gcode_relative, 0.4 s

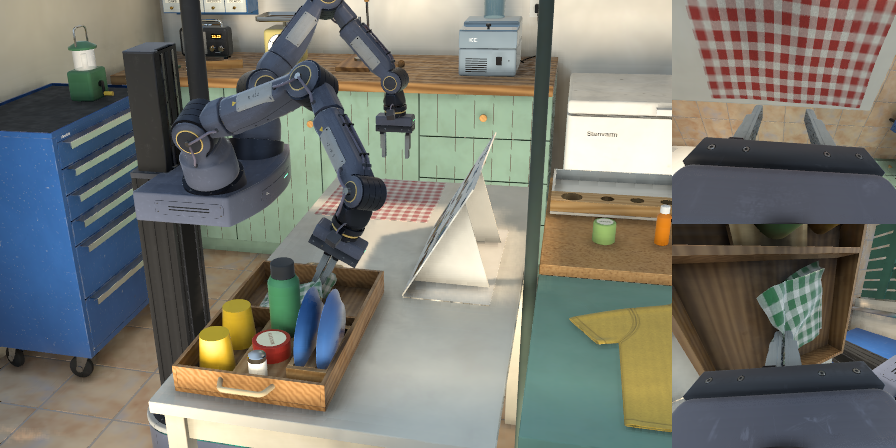R 438 -459 82, -46 0 -89, -89 0 46, 2. L 420 376 92, 0 0 -100, -100 3 0, 60. Base. Camera 929 -1923 844, -27 88 -38, 96 28 -4

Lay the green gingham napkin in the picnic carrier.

T1 G91 G1 X44.9 Y0.4 Z-38.5 A-0.1 B1.8 C0.0 S0.0
